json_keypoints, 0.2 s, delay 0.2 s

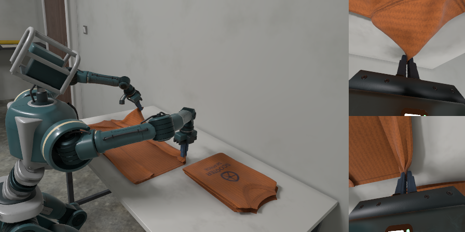R 576 -241 849, -1 -1 -100, 100 0 -1, 4. L 649 252 916, 54 0 -84, 1 100 1, 5. Base. Camera -230 -1034 1491, 63 69 -37, 76 -65 8
{"right": {"points": [577.4, -239.9, 969.1, 564.0, -240.5, 849.2, 588.3, -240.5, 848.9]}, "left": {"points": [583.7, 251.5, 1016.8, 649.1, 264.3, 916.2, 648.9, 239.1, 916.0]}, "base": [0.0, 0.0, 0.000]}

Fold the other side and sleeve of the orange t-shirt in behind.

{"right": {"points": [585.4, -239.9, 964.4, 572.0, -241.3, 844.5, 597.6, -241.3, 844.3]}, "left": {"points": [626.3, 251.1, 995.2, 692.1, 264.6, 894.9, 691.8, 238.0, 894.7]}, "base": [0.1, 0.0, 0.000]}
